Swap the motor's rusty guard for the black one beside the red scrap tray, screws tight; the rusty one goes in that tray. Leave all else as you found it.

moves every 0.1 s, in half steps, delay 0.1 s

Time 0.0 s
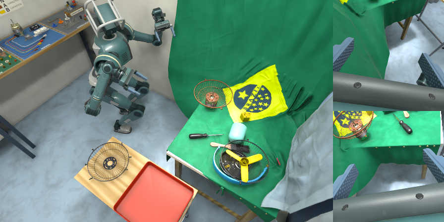C552 R459705459583552479471507405110e377739447 L495710588533556424406511468110e471751652

hold
R500498500 L500498500
R500490500e500490500 L500490500e500490500
R500480500e500480500 L500480500e500480500
R500472500e500472500 L500472500e500472500
R500466500e500466500 L500466500e500466500
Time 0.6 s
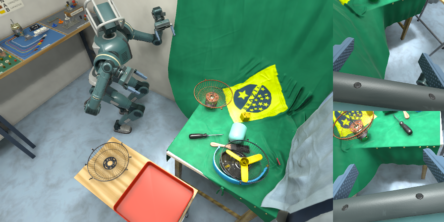C552 R459703459583552479471507405110e377736447 L495707588533556424406511468110e471748652

R500456500e503458499 L500456500e503456499
R500448500e503450497 L500448500e504450499
R500454500e501454498 L500454500e502454501
R500458500e500458500 L500458500e500458500
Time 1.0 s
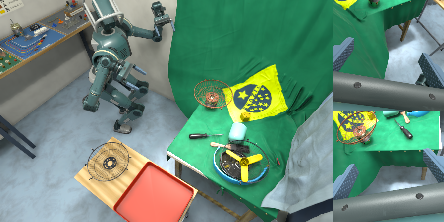C552 R459693459583551479471507405110e378727447 L495698588533555423406511468110e472739652

R500460500e500460500 L500460500e500460500
R500462500e500462500 L500462500e500462500
R500466500e499466502 L500466500e498466499
R500458500e500460500 L500458500e500458500
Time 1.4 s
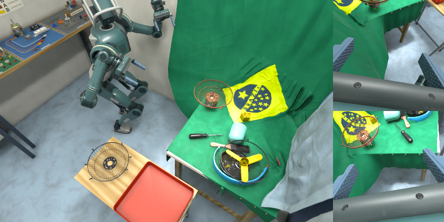C552 R459684459583552479471507405110e378718447 L495689588533556424406511468110e472730652

R500458500e500458500 L498458499e500458500
R500458500e500458500 L500458500e500458500
R500462500e497460501 L500462500e498462499
R500460500e500460500 L500460500e500460500
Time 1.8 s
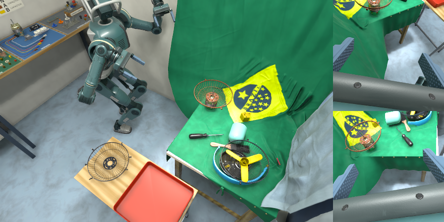C552 R459675459583552479471507405110e378709447 L495680588533556424406511468110e472721652

R500460500e500462500 L500460500e500460500
R500458500e500458500 L500458500e500458500
R500458500e500458500 L500458500e500458500
R500460500e500460500 L500460500e500460500
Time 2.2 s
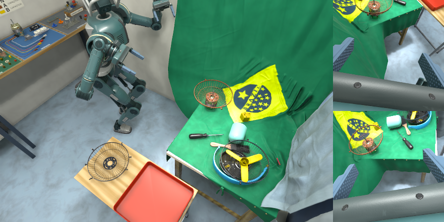C552 R459666459583552479471507405110e378699447 L495671588533556424406511468110e472712651

R500460500e500460500 L500460500e500460500
R500460500e500460500 L500460500e500460500
R500460500e500460500 L500460500e500460500
R500460500e500460500 L500460500e500460500
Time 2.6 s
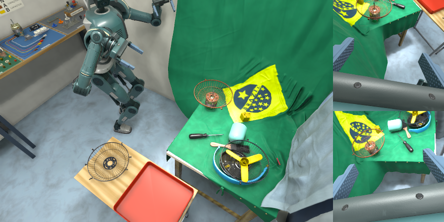C552 R459657459583552479471507405110e378690447 L495662588533556424406511468110e472703651

R500462500e500462500 L500462500e499462502
R500464500e500464500 L500464500e499464502
R500464500e500464500 L500466500e498464499
R500466500e497466501 L500466500e498466499
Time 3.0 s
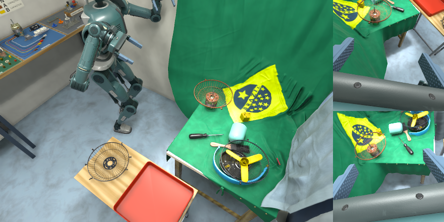C552 R459648459583552479471507405110e378682447 L495653588533556424406511468110e472694652

R500474500e494472504 L500472500e496472501
R500482500e497482503 L500482500e496480501
R500490500e497488501 L500490500
Re500498500
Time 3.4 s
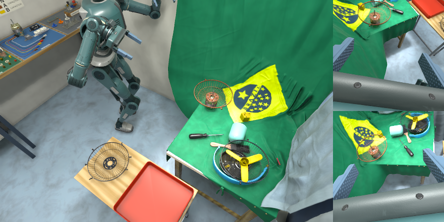C552 R459642459583552479471507405110e377676447 L495647588533556424406511468110e471688652

hold
hold
L500500500
B501498500
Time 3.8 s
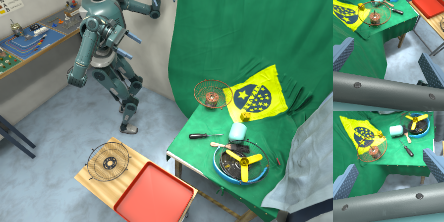C552 R459642459583552479471507405110e377676447 L495647588533556424406511468110e471688652

B502495499
B503490499
B505484498
B506479497
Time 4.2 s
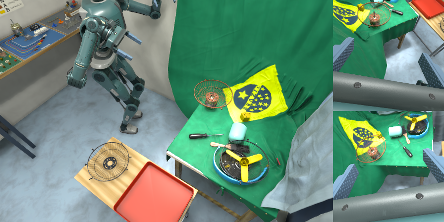C552 R460642456583552478471507405110e377676445 L496647584532555423406511468110e471688649

B508475497
B509472497
B510470496
B510467496
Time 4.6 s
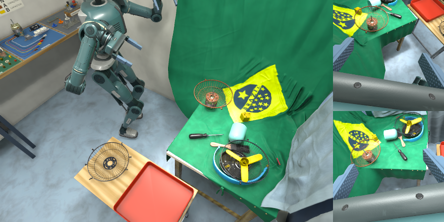C552 R461642443583552477470507405110e378676434 L498647571532555423406511469110e474688638

B511465496
B511464496
B512464495
B512464495
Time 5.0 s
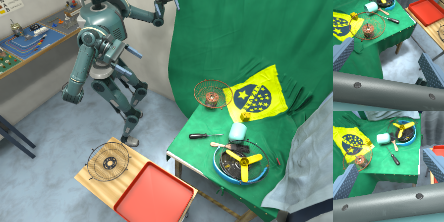C552 R462642426582552476469507405110e380675419 L502647554531556423405511470110e478688621

B511465495
B510467496
B510469496
B509472497
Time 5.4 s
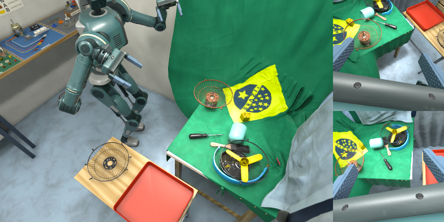C552 R463642409582552475467507406110e381675403 L504647536530556422405511472110e482688604

B508476497
B506480498
B505484498
B503489499
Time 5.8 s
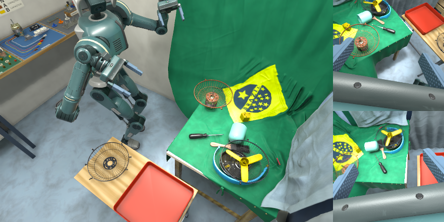C552 R464642398582552475467507406110e382675392 L506647525529556422405511472110e485688591

B502494499
B503497500
B510496500
B521491500
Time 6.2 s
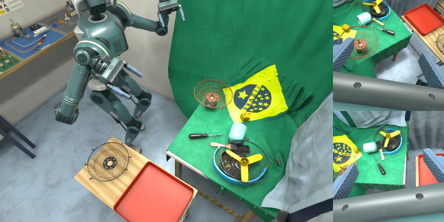C552 R465642395582551474466507406110e382675388 L507647522529555422404511473110e486688588

B533485500
B543480500
B550477500
R503502499 B554475500
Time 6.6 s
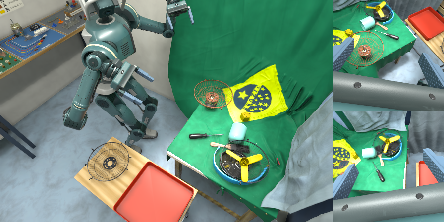C552 R479642386582551474466507406110e394675380 L522647513529555422404511473110e498688580

B557474500
B557474500
B553476500
B548479500
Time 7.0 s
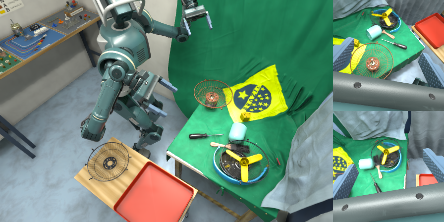C552 R503642371582552475466507406110e417676365 L545647498529556422404511473110e521688565

B540482500
B531486500
B520491500
B508496500
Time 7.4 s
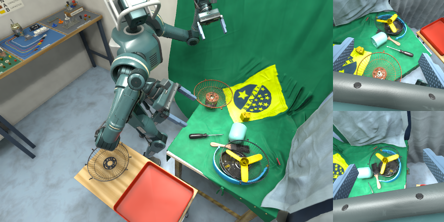C552 R518642361582552475466507406110e434676355 L560647488529556422404511473110e538688554

hold
hold
hold
hold
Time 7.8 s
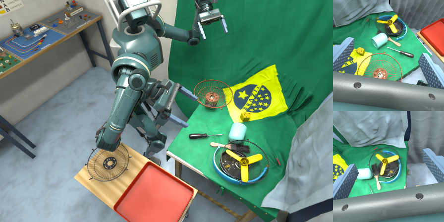C552 R518642361582551474466507406110e436676353 L560647488529555422404511473110e539688553

hold
hold
hold
R501500503500498500500
R506502508500494500500
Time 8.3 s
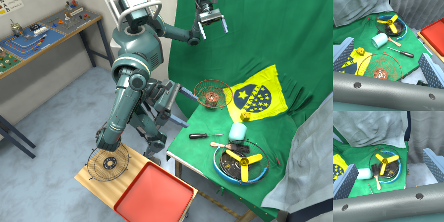C552 R518642361582552475467507406110e436676353 L561647488529556422404511473110e539688553

R513502517498488499500
R520502528497480497500
R525502538497474497500
R528502547497468495500
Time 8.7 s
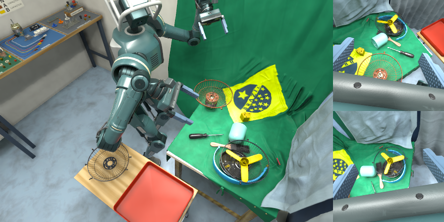C552 R522642366585550483478506403110e436676353 L561647488529556422404511473110e539688553

R532500557498462493500
R532498568499456489500
R532494576501454485500
R529490583504450482500
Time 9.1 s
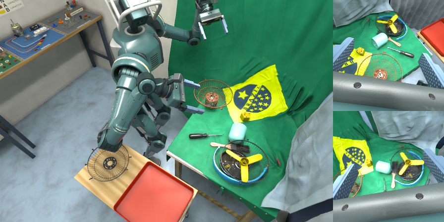C552 R529642379589545509508505400110e437676353 L561647488529556422404511473110e539688553

R523482588506450477500
R519472589509450472500
R514464585515452467500
R510454577519456462500
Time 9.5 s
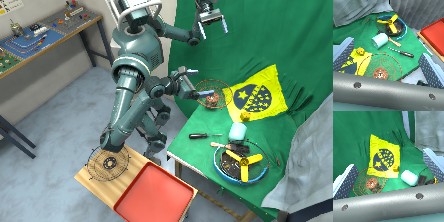C552 R534638398585527545545505411110e439678353 L561647488529556422404511473110e539688553

R508446566524464460500
R509440549531472458500e512512502
R511438529537480460500e510512501
R517440506542492463500e511512504
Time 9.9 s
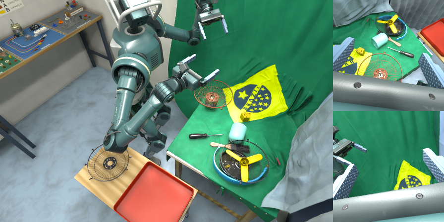C552 R536626411574491567568503426110e442680354 L561647488529556422404511473110e539688553

R524446485544504468500e513514504
R534460467546514475500e518516504
R548476451549522485500e522518503
R560496440549528497500e528518505
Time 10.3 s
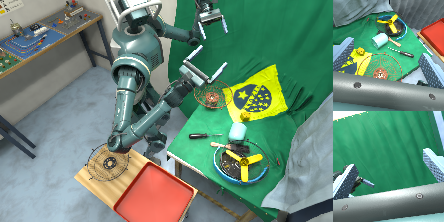C552 R542615407570454554566514426110e445683354 L561647488529556422404511473110e539688553

R572526435546532509500e530518506
R583562439540536526500e532518506
R584590450532534538500e532514506
R583622466521532551500e532512506
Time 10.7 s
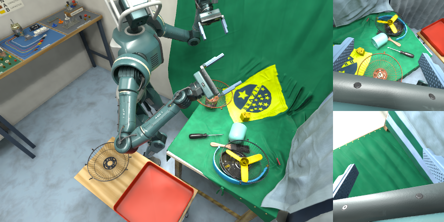C552 R559623394585451519544546422110e452687355 L561647488529556422404511473110e539688553

R573646484511528561500e532510504
R556664504503520568500e532506504
R535674522494512574500e530502504
R513676536487504576500e532500504
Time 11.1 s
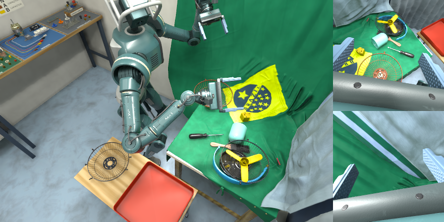C552 R573656392600494499503561421110e459690357 L561647488529556422404511473110e539688553

R491670546481494576500e532500504
R470658551477486575500e530498504
R451646551476480572500e528498503
R437630549477476568500
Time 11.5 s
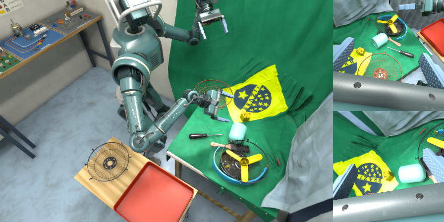C552 R571692402588548500477542412110e466690358 L561647488529556422404511473110e539688553

R430612544477472562500
R427590537479470556500
R427574529481472551500
R432560522483472545500
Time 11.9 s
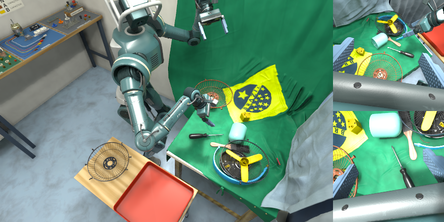C552 R555716411557582504484515403110e471690359 L561647488529556422404511473110e539688553

R437546517485474537500
R448534512487478532500e514496503
R458524507492484525500e512492502
R469516504494488517500
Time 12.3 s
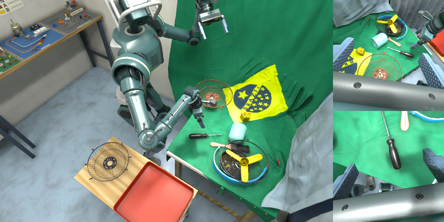C552 R542725414532595502500502400110e474690360 L561647488529556422404511473110e539688553

R482510503496492511500
R494502500
hold
hold
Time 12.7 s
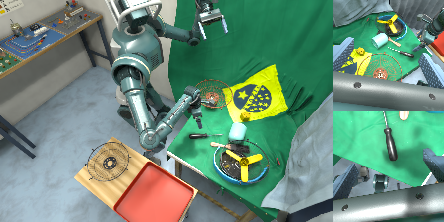C552 R539727415526597501504500400110e475689360 L561647488529556422404511473110e539688553

R508528503500500500460 L499512496500494506460e496504511
R516556503500500500460 L500528487497488514460e491506528
R516566503501500498460 L499552477496478524460e483512545
R516566501501502498462 L499576466494468536460e478516547
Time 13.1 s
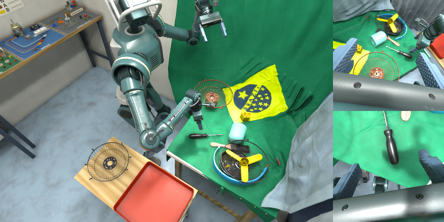C552 R541735415526597501504500400093e475691361 L561651486530557423406504466096e538688556

R516566501 L499596460492458544460e475536519
R516562501 L500606456491454547468e471556486
R516560501 L498600455492456544500e472558472
R515556501 L497582463492460535500e473548472
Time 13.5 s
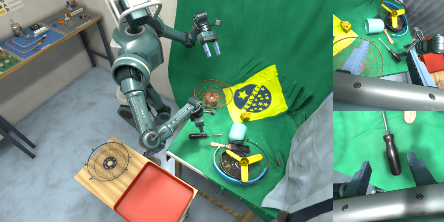C552 R545749415526597501503500400060e475697364 L561672477534563430425473440060e533696560

R510542501 L497558476494472525500
R506524500 L500532487497484514500
R502512501 L500514494500492506500
L499504497499498502500
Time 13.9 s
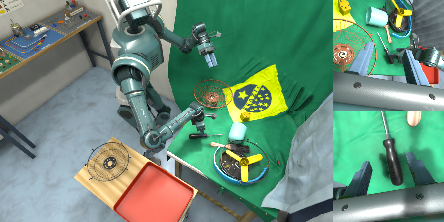C552 R547757415526597501503500400060e475700367 L560683472536566434443460428050e528704555

L500500500
hold
R501500498
R505508497
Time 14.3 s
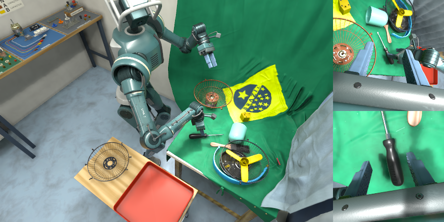C552 R547757415526596501503500400060e475700367 L560684472536566434443459428050e528704555

R511518499500498500500
R517532499
R524544497
R522546497
